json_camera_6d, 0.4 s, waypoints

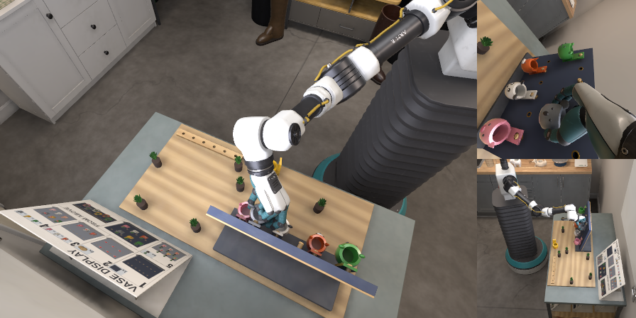R 60 139 697, -30 69 65, 75 60 -29, 47, tips 14 12 125, 23 74 126, 6 74 125, -10 43 56, -22 41 51. Base. Camera 914, -1 -50 -86
{"arm": {"position": [0.060, 0.139, 0.697], "rotation": [0.591, -0.401, 0.700, 0.747, 0.600, -0.287], "gripper": 0.047, "thumb": [0.014, 0.012, 0.125], "index": [0.023, 0.074, 0.126], "middle": [0.006, 0.074, 0.125], "ring": [-0.010, 0.043, 0.056], "little": [-0.022, 0.041, 0.051]}, "base": [0.000, 0.000, 0.000]}

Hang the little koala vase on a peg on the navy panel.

{"arm": {"position": [0.060, 0.140, 0.698], "rotation": [0.591, -0.400, 0.700, 0.747, 0.600, -0.287], "gripper": 0.047, "thumb": [0.015, 0.011, 0.125], "index": [0.024, 0.075, 0.126], "middle": [0.006, 0.075, 0.125], "ring": [-0.010, 0.044, 0.055], "little": [-0.021, 0.041, 0.052]}, "base": [0.000, 0.000, 0.000]}
